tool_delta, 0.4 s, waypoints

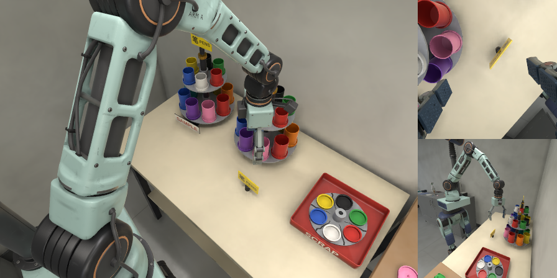R 92 689 528, 0 100 0, 4 0 -100, 114. Base. Camera 905, -5 78 62, 100 6 0

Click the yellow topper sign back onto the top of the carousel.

R488525583500500430500 B500500500
